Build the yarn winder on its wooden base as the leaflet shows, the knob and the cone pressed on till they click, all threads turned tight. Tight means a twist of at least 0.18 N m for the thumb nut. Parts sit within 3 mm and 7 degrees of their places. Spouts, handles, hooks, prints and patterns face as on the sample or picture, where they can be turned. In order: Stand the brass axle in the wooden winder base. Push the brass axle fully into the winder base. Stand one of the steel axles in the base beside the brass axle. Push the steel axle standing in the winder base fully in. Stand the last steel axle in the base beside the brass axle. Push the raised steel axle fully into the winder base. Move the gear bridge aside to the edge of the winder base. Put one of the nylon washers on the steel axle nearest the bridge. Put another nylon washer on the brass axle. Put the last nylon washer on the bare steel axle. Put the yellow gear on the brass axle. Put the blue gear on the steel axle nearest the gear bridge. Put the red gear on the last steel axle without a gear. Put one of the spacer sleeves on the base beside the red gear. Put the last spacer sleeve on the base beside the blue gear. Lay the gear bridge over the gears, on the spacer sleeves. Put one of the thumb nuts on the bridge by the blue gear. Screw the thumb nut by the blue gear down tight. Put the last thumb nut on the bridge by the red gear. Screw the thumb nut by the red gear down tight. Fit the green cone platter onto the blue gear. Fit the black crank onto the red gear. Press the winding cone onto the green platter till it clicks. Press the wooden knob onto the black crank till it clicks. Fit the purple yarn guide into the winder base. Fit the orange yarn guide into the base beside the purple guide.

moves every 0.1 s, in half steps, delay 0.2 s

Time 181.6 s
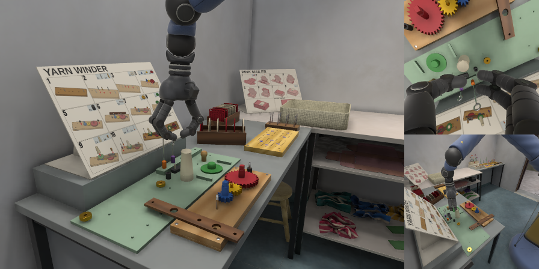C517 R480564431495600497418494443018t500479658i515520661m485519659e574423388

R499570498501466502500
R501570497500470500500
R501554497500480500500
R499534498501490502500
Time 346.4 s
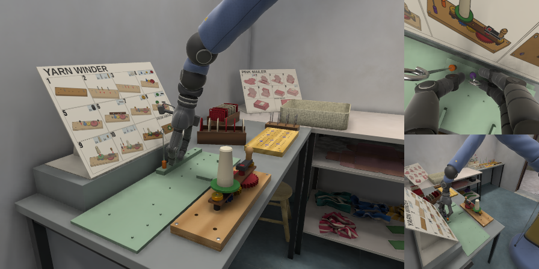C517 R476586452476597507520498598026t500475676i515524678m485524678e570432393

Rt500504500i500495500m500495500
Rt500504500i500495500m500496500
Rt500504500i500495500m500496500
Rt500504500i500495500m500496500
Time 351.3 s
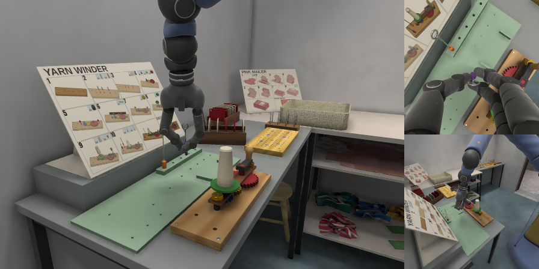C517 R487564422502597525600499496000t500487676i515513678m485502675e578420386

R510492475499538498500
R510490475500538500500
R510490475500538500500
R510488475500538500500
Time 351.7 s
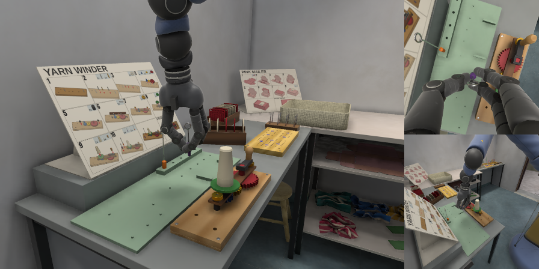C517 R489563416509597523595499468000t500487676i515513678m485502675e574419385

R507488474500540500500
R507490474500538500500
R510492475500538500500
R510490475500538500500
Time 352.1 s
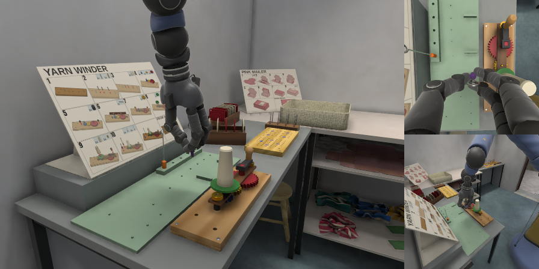C517 R491561411515597520582500442000t500487676i515513678m485502675e572419384

R509490473498540501500
R510490475499540498500
R510490475499538498500
R508490476500538500500
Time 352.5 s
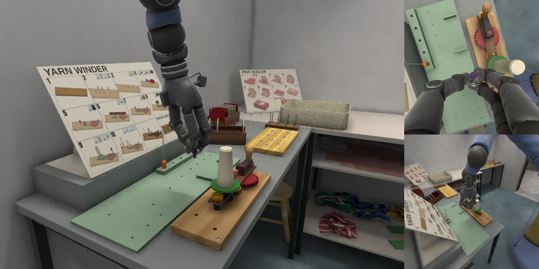C517 R493560406519597515562500421000t500487676i515513678m485502675e572419384

R510490475500538500500
R510490475500538500500e498500501
R510490475500538500500e500498500
R509490473500538500500
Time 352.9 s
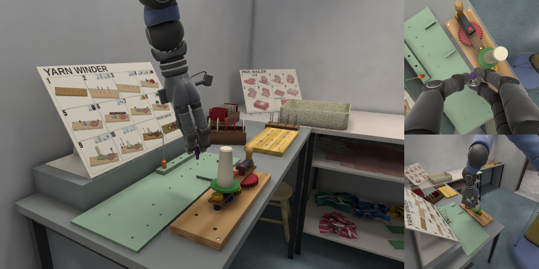C517 R495558401523597509537500407000t500487676i515513678m485502675e572420385

R510490475500538500500
R510492477499536498500
R507494484499524498500
hold
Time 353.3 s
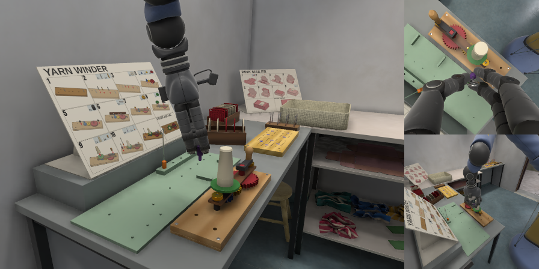C517 R496557396524597503509501400000t500487676i515513678m485502675e574420385

hold
hold
R504494488500514500500
R508492477500532500500
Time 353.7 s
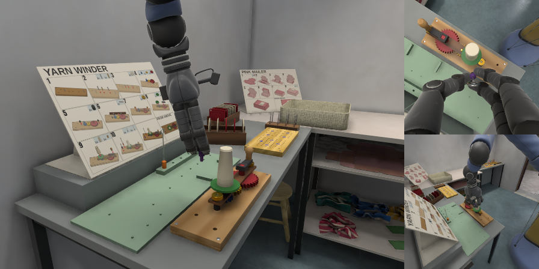C517 R497557394525597500499500400000t500487676i515513678m485502675e574421386

R511492472501538502500
R511492472500538500500t500506498i500487495
R511492472500540500500e516496498
R509492473500540500500e514490492
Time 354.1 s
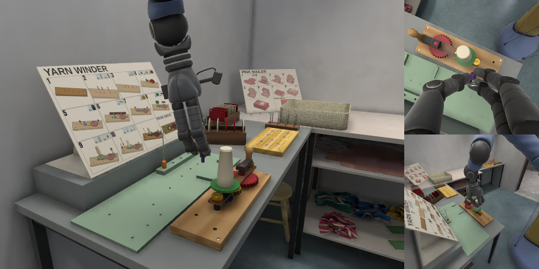C517 R498556391524597496481500402000t500487676i515513678m485502675e578423387

R511492472500538500500e524504501
R511494472500538500500
R513496472500538500500
R513496472498538501500
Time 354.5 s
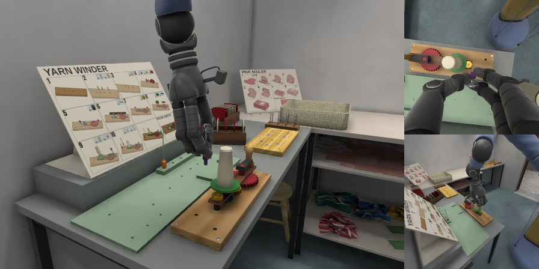C517 R500555385522597490454501411000t500487676i515513678m485502675e582422387

R512498470497538499500
R510500470499540498500
R510502470500538500500
R512504470500538500500
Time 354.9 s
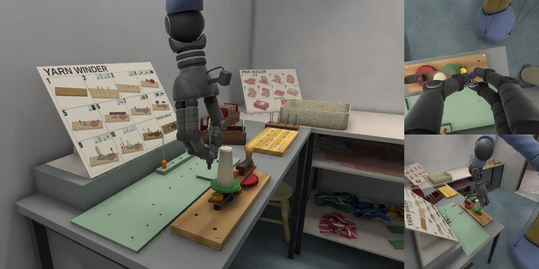C517 R503555380518597483431500428000t500486676i515513678m485502675e591427390

R512508470500538500500
R512510470499538498500
R511516472499538498500
R508522476500538500500
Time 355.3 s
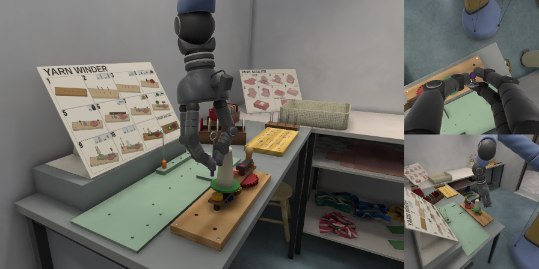C517 R505556374513597479413501451000t500486676i515513678m485502675e599435394

R507526480500540500500
R507530484500538500500
R505532490500538500500
R502536493500538500500
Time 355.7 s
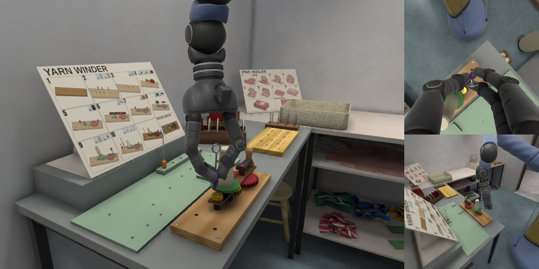C517 R506561369507597477403502478000t500486676i515513678m485502675e606444397

R502540495500538500500
R503542497500540500500
R501544497500538500500
R500546496500536500500
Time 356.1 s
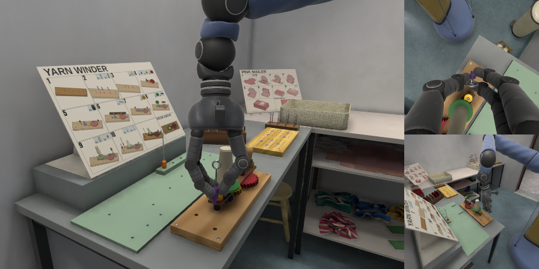C517 R507569368501597475400502506000t500486676i515513678m485502675e612456401

R500542496500528500500
R501532497503516501500
R501516497503508501500
hold
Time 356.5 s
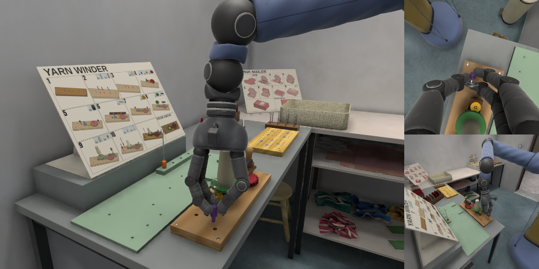C517 R507579368494597475405502531000t500486676i515513678m485502675e616468404

R499496498500500500500
hold
hold
hold
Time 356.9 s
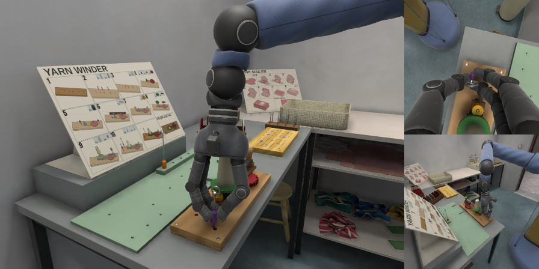C517 R507582368493597476406502534000t500486676i515513678m485502675e617470404

R502498499501502497500
R504500500502504495500
R504502500504502494500
R504502499
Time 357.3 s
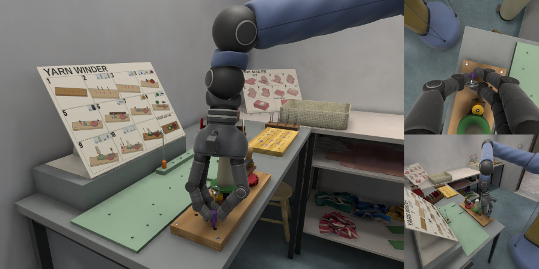C517 R507582368494597477406503535000t500486676i515513678m485502675e616469404

R501502497
R501502497
hold
R499500498
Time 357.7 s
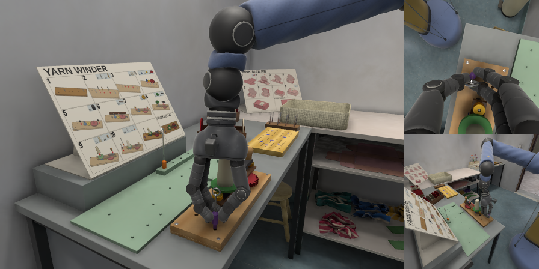C517 R508583369496598478407504535000t500486676i515513678m485502675e614467404

R499500498
R501502497
R501502497
R501502497
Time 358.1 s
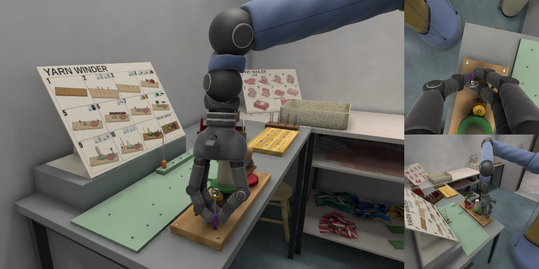C517 R508584369496598478407504535000t500486676i515513678m485502675e614467404

hold
R501502497
R501498497
hold
hold
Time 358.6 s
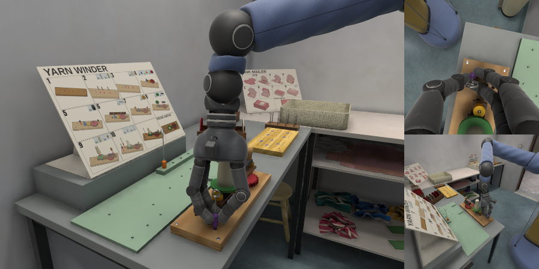C517 R508584369496598478407504535000t500486676i515513678m485502675e614467404

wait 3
Rt500510496i500486494m500497499
R499502498t500515493i500482491m500494497
R499506498i500481491m500493497
R501508497t500515493i500481491
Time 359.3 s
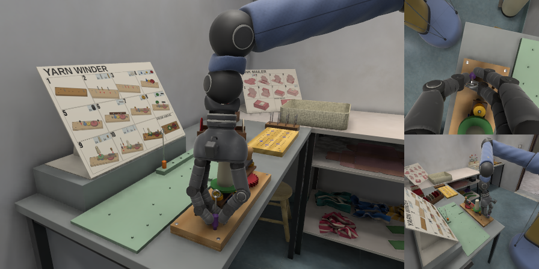C517 R508584369496598478407504535000t500486676i515513678m485502675e614467404

R501512497
R501514497
R501514497
R501514497
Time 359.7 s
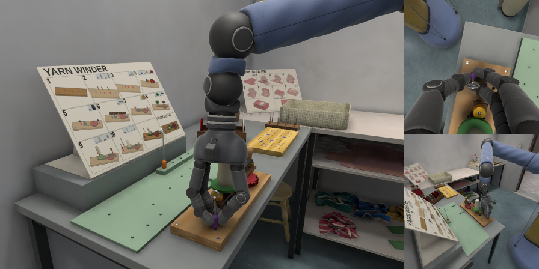C517 R508585369496597478407504535000t500487676i515512677m485499674e613467404

R501514497
hold
R501498497
hold
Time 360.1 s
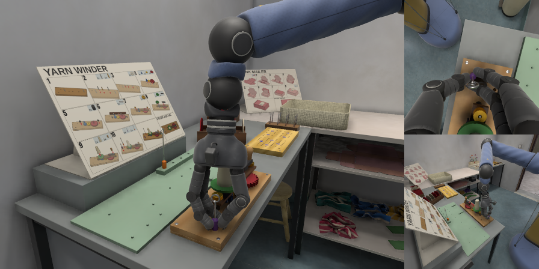C517 R508587368496597478407504535000t500487676i515512677m485499674e613468405

hold
R499498498
hold
hold
